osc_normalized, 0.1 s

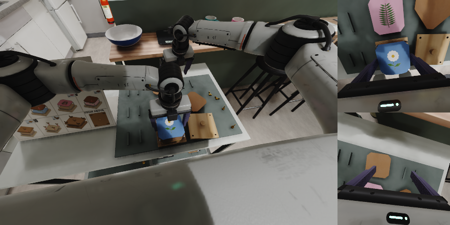R 650 -137 106, 30 4 -95, 13 -99 0, 128. L 353 -58 77, 0 -1 -100, 0 -100 1, 115. Base. Head -10 57. Camera 138 -13 526, 53 -10 -84, -18 -98 0

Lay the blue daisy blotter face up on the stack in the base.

[0.000, 0.000, 0.000, 0.000, 0.000, 0.000, -1.00, -0.002, 0.003, -0.046, 0.000, 0.000, 0.000, -0.80, 0.000, 0.000, 0.000, 0.000, 0.000]
